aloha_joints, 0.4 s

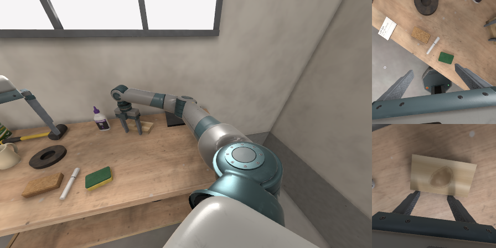R joints 73 45 -65 75 75 -99 97, 702 -398 20, 0 0 -100, -94 -34 0, 84. L joints 114 9 -91 79 -67 98 -109, 603 -33 290, 0 0 -100, 0 -100 0, 128. Torso joints 685. Camera 103 -75 543, 42 -67 -61, -84 -54 0
[1.992, 0.155, -1.582, 1.373, -1.174, 1.702, -1.900, 1.00, 1.270, 0.779, -1.129, 1.316, 1.304, -1.727, 1.692, 0.66, 0.685]

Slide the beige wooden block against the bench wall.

[1.992, 0.155, -1.582, 1.372, -1.174, 1.702, -1.901, 1.00, 1.315, 0.778, -1.143, 1.059, 1.287, -1.687, 1.163, 0.66, 0.685]
